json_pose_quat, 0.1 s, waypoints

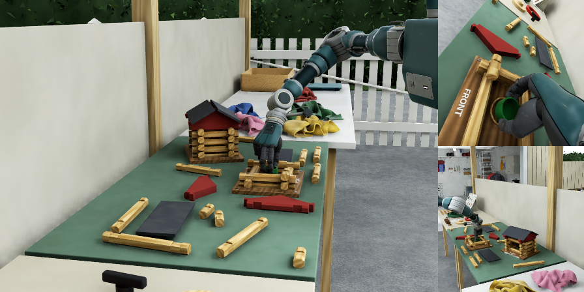R 422 -287 53, 0 1 -100, 57 82 1, 41, tips 16 17 124, 24 71 125, 6 75 125, -10 43 56, -22 42 51. Base. Camera 811 1352 524, -13 -96 -23, -99 14 -1
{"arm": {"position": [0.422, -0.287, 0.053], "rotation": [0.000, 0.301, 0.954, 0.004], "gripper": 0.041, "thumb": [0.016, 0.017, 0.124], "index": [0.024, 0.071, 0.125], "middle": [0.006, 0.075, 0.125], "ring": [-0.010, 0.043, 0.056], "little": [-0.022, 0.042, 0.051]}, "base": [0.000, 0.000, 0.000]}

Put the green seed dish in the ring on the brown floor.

{"arm": {"position": [0.421, -0.285, 0.051], "rotation": [0.007, 0.301, 0.954, -0.001], "gripper": 0.026, "thumb": [0.016, 0.038, 0.120], "index": [0.023, 0.062, 0.123], "middle": [0.006, 0.063, 0.122], "ring": [-0.010, 0.042, 0.056], "little": [-0.021, 0.041, 0.051]}}
